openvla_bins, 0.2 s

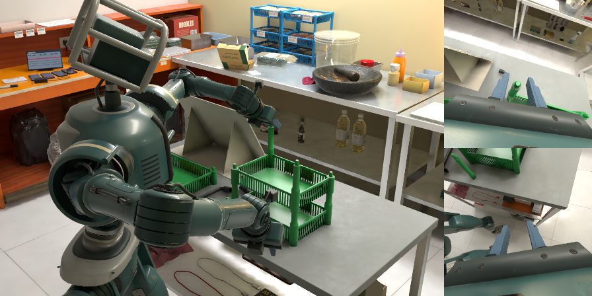R 101 245 1226, 19 54 82, 96 9 -28, 37. L 167 -80 1690, 51 35 79, 76 25 -60, 37. Base. Camera 1726, -1 -92 -40

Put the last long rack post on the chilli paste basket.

128 128 128 128 128 128 86 128 102 116 128 128 128 85 128 128 128
